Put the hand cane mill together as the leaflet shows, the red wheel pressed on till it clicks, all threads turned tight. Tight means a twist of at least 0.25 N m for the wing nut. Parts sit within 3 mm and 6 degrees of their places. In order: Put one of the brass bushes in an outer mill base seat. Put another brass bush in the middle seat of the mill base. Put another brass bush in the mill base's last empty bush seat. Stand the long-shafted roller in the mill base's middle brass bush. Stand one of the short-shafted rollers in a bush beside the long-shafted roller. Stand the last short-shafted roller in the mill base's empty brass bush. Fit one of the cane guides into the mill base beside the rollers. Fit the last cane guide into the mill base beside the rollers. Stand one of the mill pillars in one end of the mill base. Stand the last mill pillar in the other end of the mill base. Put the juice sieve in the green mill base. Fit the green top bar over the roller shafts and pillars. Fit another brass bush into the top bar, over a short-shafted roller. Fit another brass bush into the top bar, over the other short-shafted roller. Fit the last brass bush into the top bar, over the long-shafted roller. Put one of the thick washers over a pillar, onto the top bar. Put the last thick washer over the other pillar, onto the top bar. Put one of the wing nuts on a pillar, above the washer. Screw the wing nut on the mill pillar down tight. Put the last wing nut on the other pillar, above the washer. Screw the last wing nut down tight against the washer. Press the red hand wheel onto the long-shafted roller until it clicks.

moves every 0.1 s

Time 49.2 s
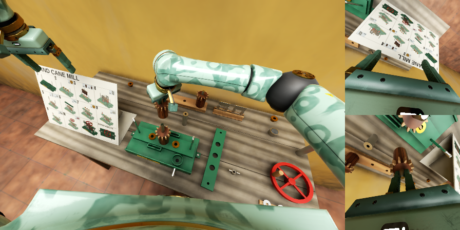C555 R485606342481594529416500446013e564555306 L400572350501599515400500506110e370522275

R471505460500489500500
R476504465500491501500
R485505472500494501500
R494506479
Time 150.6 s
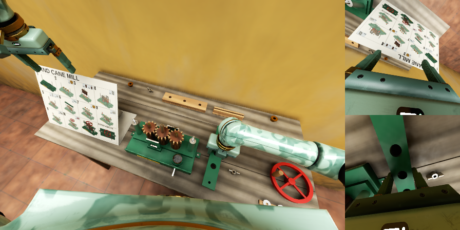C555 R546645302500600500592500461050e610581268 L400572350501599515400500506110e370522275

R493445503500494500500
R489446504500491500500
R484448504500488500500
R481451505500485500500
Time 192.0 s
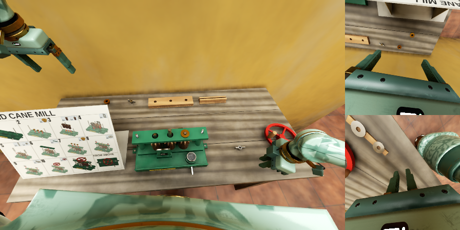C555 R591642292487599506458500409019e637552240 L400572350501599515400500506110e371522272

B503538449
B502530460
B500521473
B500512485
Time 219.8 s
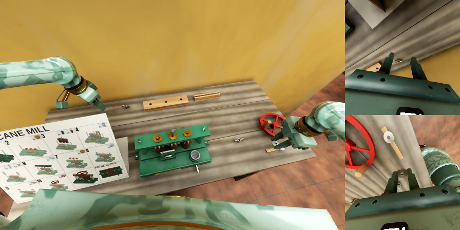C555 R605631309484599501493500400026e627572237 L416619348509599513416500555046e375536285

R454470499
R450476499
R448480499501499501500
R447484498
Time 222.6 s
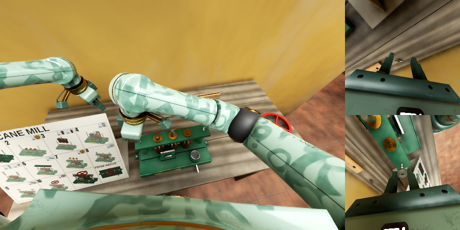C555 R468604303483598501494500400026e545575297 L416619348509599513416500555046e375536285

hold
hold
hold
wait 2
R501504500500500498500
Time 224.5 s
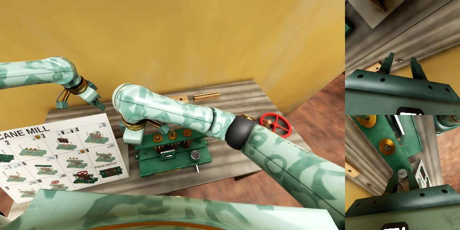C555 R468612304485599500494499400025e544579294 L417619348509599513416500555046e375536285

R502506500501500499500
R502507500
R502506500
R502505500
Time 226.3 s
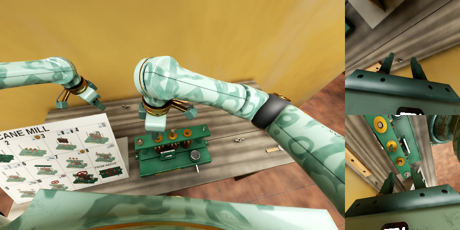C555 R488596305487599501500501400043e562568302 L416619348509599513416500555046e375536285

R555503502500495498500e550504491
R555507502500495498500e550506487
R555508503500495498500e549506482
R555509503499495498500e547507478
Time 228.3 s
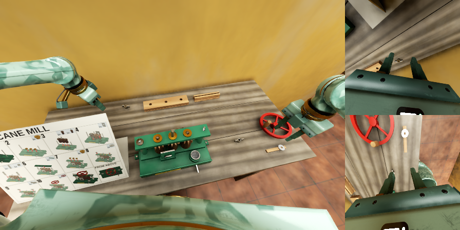C555 R605614311498600500537501407043e626573243 L416619348509599513416500555046e375536285

R547526502501496498500e492517490
R541534501501497498500e487522493
R532542500500497498500e482526497
R523546500500497499500e480526500
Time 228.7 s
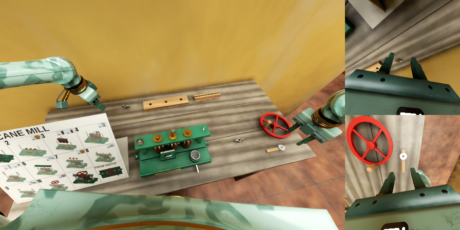C555 R623627312499600500543500410043e621581240 L416619348509599513416500555046e375536285

R513545499e481523501
R506537500
R501526500
R498516500500500499500
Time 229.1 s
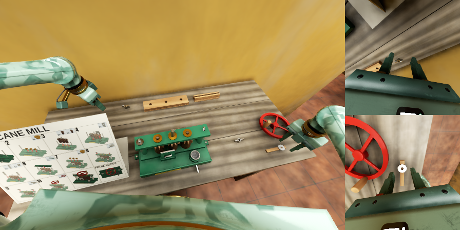C555 R628643312500600500544500410043e615589240 L416619348509599513416500555046e375536285

R498509500
R499504500
hold
hold
hold
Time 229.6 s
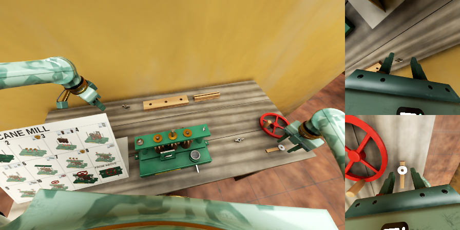C555 R627646312501600500544500410043e614590240 L416619348509599513416500555046e375536285

hold
hold
R499507499500500500497
R498514499500500501500
R498515499
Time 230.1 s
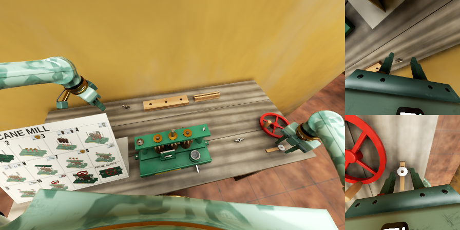C555 R627650312500600500544500410040e613591240 L416619348509599513416500555046e375536285

R499512500
R499507500
R500502500
hold
R500499499500500500460
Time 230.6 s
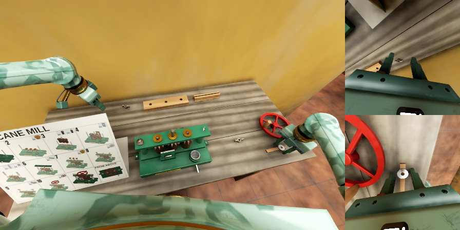C555 R627652312500600500544500410040e612592241 L416619348509599513416500555046e375536285

hold
hold
hold
R500498500
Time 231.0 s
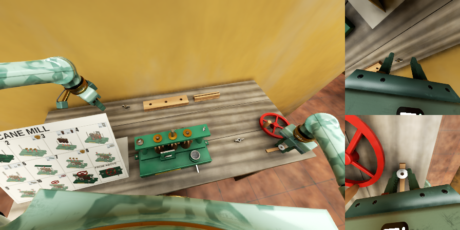C555 R627652312500600500544500410026e612592241 L416619348509599513416500555046e375536285

R499490500
R496480501
R485470501e505496497
R472464501500500500500
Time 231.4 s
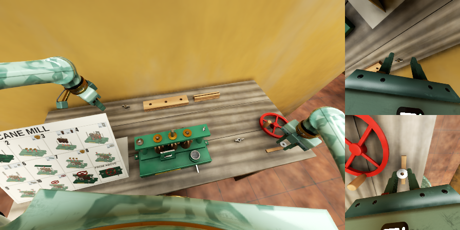C555 R622642312500600501544501410026e613590240 L416619348508599513416500555046e375536285

R462464502
R457467502
R455470502
R453472503500500500500e504492515
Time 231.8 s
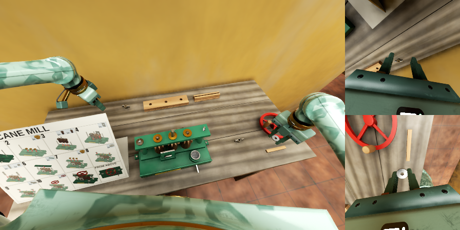C555 R604628313500600500544500410026e617586241 L416619348508599513416500555046e375536285

R451474503e502493519
R450474503e501491524
R451474503e500489528
R451474503500499501500e498487531
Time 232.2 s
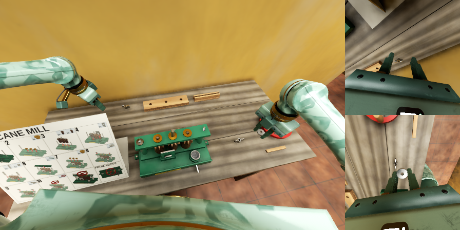C555 R583618314501600500544500410026e617582251 L416619348508599513416500555046e375536285

R451474503e495487535
R451473503
R450473503500500501500e492478542
R450474502
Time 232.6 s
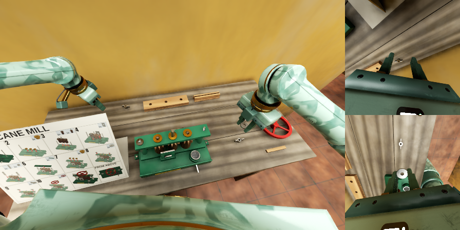C555 R562607315501600500544500410026e615575268 L416619348508599513416500555046e375536285

R450475502
R449475502
R448478502e472475541
R450483502e469480536
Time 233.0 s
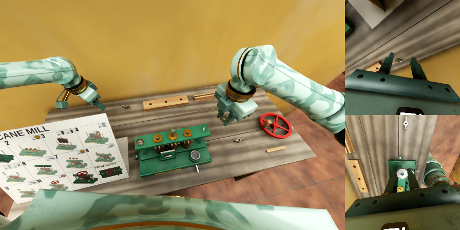C555 R540597316501600500544500410026e605565286 L417619348508599513416500555046e375536285

R458495501e470494525
R469506500e475507513
R484511500e486511503
R495511500
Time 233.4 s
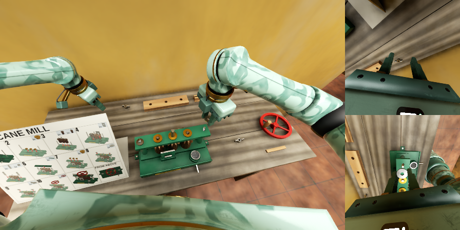C555 R530600316500600499544499410026e595565293 L417619348509599513416500555046e375536285

R500508499
R500504500
hold
hold
R500499499
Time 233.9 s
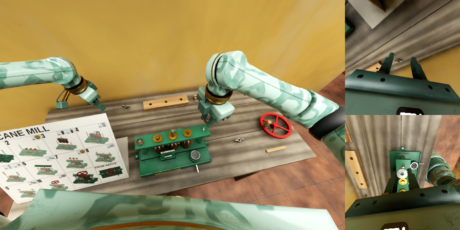C555 R529602316500600500544500410026e594567292 L416619348509599513416500555046e375536285

hold
hold
hold
R501502499503500497500
R502506498505500495500
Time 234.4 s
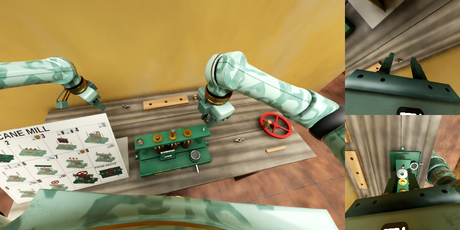C555 R530602316502600501544500410026e594567292 L416619348509599513416500555046e375536285

R501510497
R501513498
R501513500
R500511500500500499500
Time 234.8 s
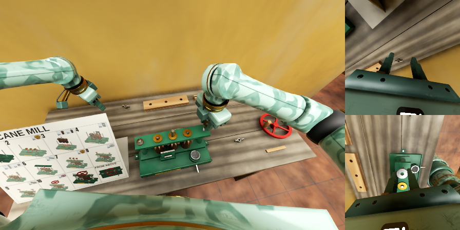C555 R530607316504600504544501410026e594570291 L416619348509599513416500555046e375536285

R499508499
R499506499
R499505499
R499504499
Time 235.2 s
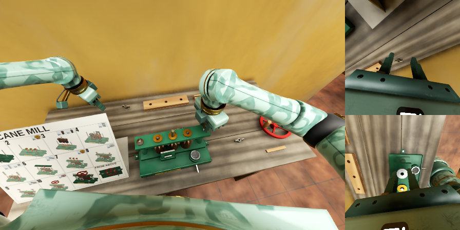C555 R530610316505600504545501410026e593573290 L416619348509599513416500555046e375536285

R499503499
R500502500
hold
hold
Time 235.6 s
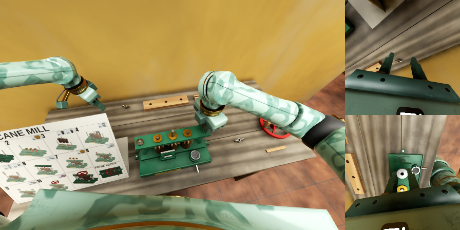C555 R529612316505600504544501410026e592573290 L416619348509599513416500555046e375536285

hold
R501504499e499508496
R501507499499500501500
R500507499
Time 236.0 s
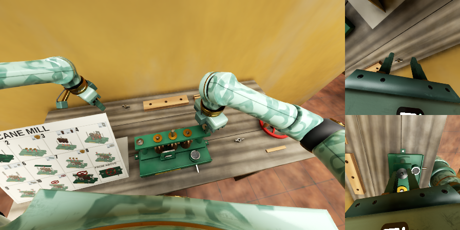C555 R530612316504600504544501410025e592575289 L416619348509599513416500555046e375536286

R501508499
R501509499
R501510499
hold
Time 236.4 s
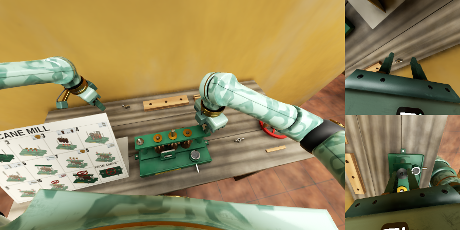C555 R530613316504600504545502410025e593576288 L417619348509599513416500555046e375536286

hold
hold
R501500499500500500500
R501492500
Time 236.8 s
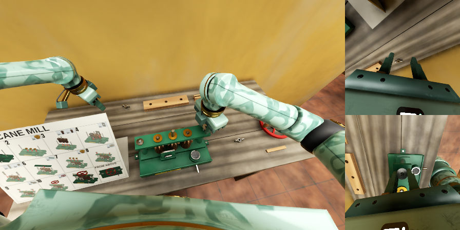C555 R530612315504600504545502411025e593576288 L417619348509599513416500555046e375536285

R500491500
hold
hold
R500499500
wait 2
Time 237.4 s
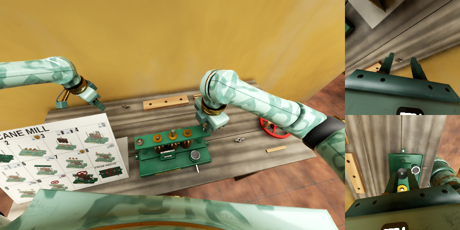C555 R530611315504600504545502410025e593574289 L416619348509599513416500555046e375536285

R500496500500504500500
R501493500499509499500
R501493499498514498500
R501494499498517497500
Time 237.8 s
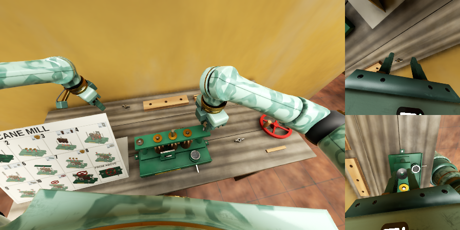C555 R530608315506600502533500406025e593570292 L416619348509599513416500555046e375536285

R501495500497518497500
R501496500497518497500e497488507
R501496499498519497500e497489506
R501496499498519497500e498488506
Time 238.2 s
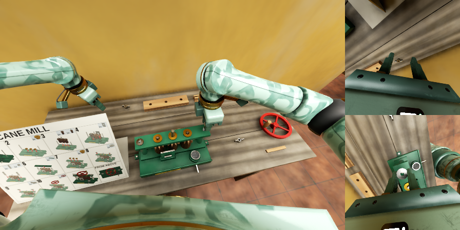C555 R530607315510599496506495400025e592564295 L416619348509599513416500555046e375536285

R501496499498518497500
R500496499497518497500
R500496499497518497500
R500495500498518497500
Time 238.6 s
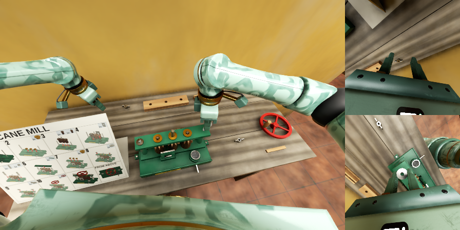C555 R530605315512599489478492403025e591558298 L416619348509599513416500555046e375536285

R501496499498518497500
R501496499498518497500
R500496499498518497500e499493503
R500496499498518498500e499494502
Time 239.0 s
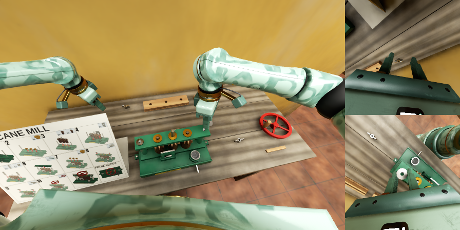C555 R531604315513598482451490413025e591553300 L416619348509599513416500555046e375536285

R500495500498518498500e500492502
R500495500497518497500e500491502
R500496499497518497500
R500496499498518497500
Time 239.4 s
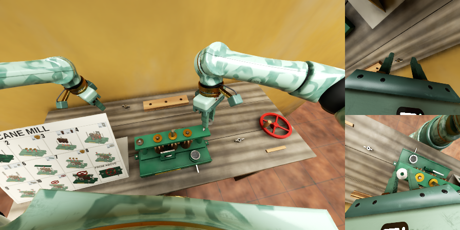C555 R530602315511596475429490430025e591549300 L416619348509599513416500555046e375536285

R500496499498518497500
R500496499498518497500
R500496499498519497500
R500496499498518497500
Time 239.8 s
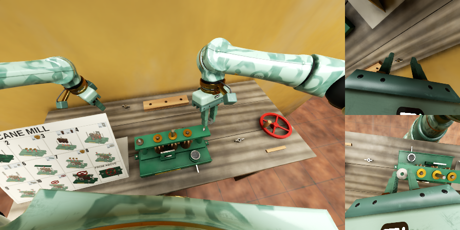C555 R530600315507595469412491453025e591545301 L416619348509599513416500555046e375536285

R499496500498518497500
R499496500497518497500e502497499
R499496500497518497500
R499496499498518497500
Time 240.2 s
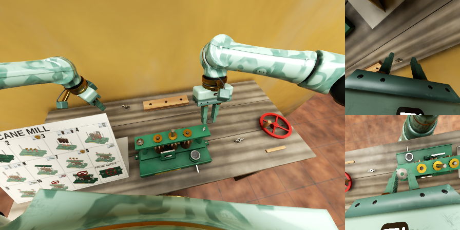C555 R530599315502593464402494479025e592543301 L416619348509599513416500555046e375536285

R500497499498519497500
R500498500498517498500
R500502500499512499500
R500506499499506499500
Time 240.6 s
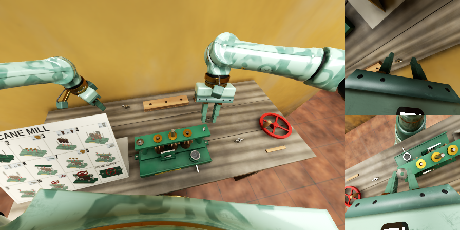C555 R530599315496592462400497503025e594542300 L416619348509599513416500555046e375536285

R499505499499503499500
R499503500
hold
hold
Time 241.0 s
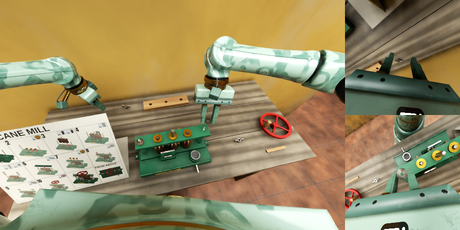C555 R530600315496592461400498506025e593543300 L416619348509599513416500555046e375536285

hold
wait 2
R500508500503500501500
R499516501506500501500
R499518501
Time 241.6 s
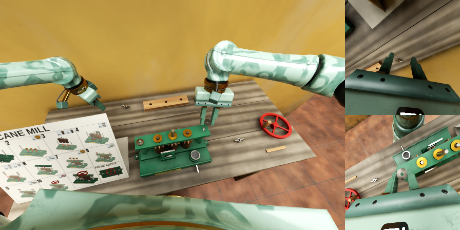C555 R529604315495594465400497506025e594545299 L416619348509599513416500555046e375536285

R499516500
R499513499
R500510500
R500508500
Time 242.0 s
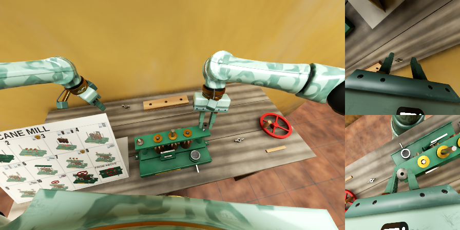C555 R529610316495594466400497506025e594549299 L417619348509599513416500555046e375536285

R500506499
R500505500
R501504500
R501503500
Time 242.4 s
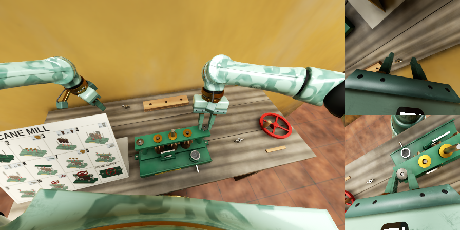C555 R529613316495594466400497506025e593551299 L416619348509599513416500555046e375536285

R500503500
hold
hold
hold
R501501499
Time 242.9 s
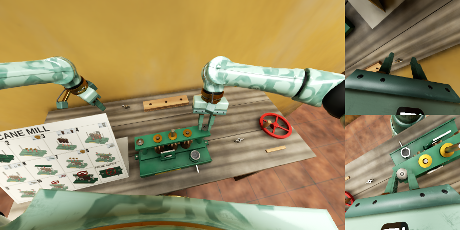C555 R529613316495594466400497506025e593551299 L416619348509599513416500555046e375536285

R501503499500501500500
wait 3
R500500499
hold
hold
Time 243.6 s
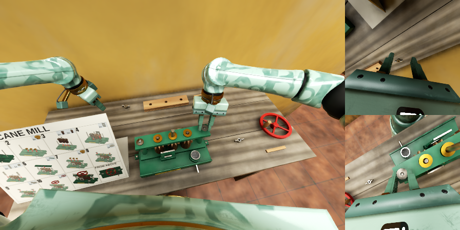C555 R529614316495594466400497507025e593552298 L416619348509599513416500555046e375536285

hold
R501500499500500500515 L503502504499506502490
R501498499 L505505509498513504500
R502491500 L507507512498516505500
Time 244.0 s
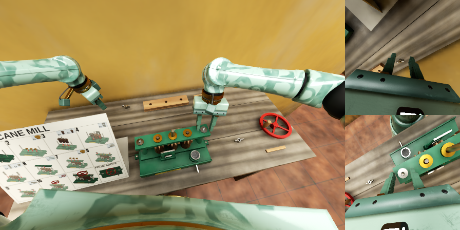C555 R529614316495594466400497507040e593552298 L418621351506599510424498565036e377537289

R506485503502500500500 L507508514498517505500
R521486508506500500500e518493492 L507508514498518505500
R536491515510500499500e528496484 L507507513498518505500e518503518
R544499518512500499500 L508506514498518505500e519503517
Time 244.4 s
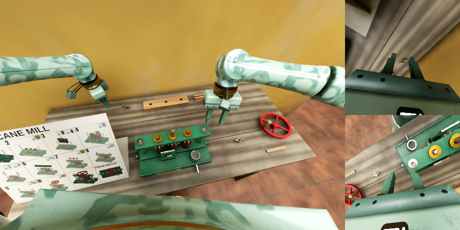C555 R540609321495597477400497506040e601549295 L421624357501600506444496583036e385539296

R547506519513500498500 L507507514498518505500e519504515
R547511519512500498500 L506508513498518505500
R546513519513500498500 L506507514498518505500
R546514518513500498500 L507508514498517505500
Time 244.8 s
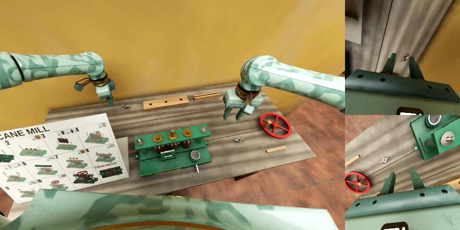C555 R561614329498600496400498506040e613551284 L424628363495600503469496595036e394542303

R545513518513500498500 L507508514498517505500
R541512517512501499500 L507509514498518505500
R536510515510501499500 L507510514499518505500
R526507511508500499500 L506511514499517505500
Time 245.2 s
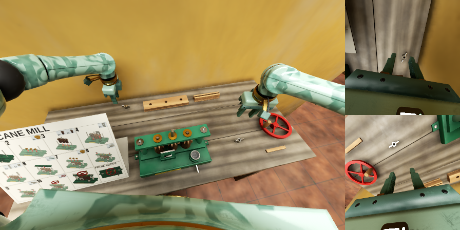C555 R578619336500599511400499506040e621553274 L427632369488599502496497600036e404547308

R516505506505500499500 L506513515498517505500
R508502503 L506518513498516504500
L505521510499513503500
L502518506500507502500
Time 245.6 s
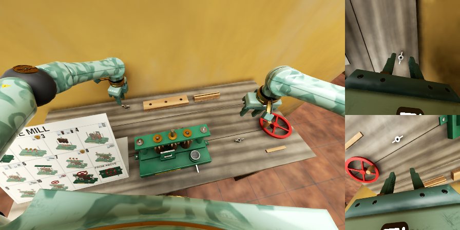C555 R581620337500599514400499506040e622554272 L429641374483599502517501598036e415554311

R499499499 L500513502
L499507500
L500503499
L500501499
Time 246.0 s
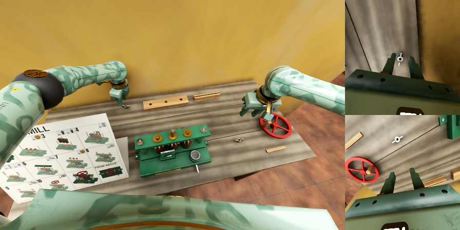C555 R581620337501599515400500507040e622554272 L429643375483598503518500598036e418557311

hold
hold
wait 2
L505504498500499500500
L509510496500498500494
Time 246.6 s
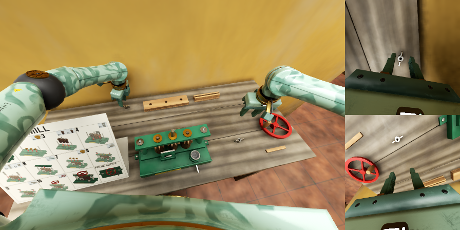C555 R581620337501599515400500507040e622554272 L431645374483598503517500599036e419558311

L508515496500498500500
L504516498
L502515498
L500512499
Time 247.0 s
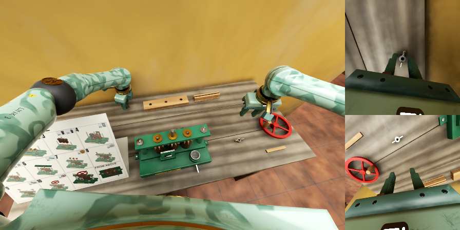C555 R581620337501599514400500507040e622554272 L432652373483598502515500599030e423563311

L500507500
hold
hold
L499499499500500500470
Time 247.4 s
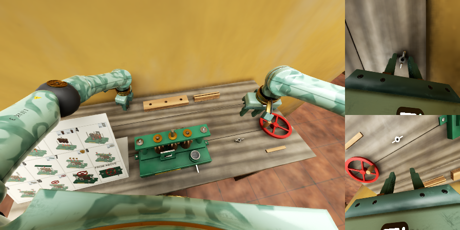C555 R581620337501599515400500507040e622554272 L432653373483598502515500599027e425564310

hold
hold
hold
L501498500
L501491499
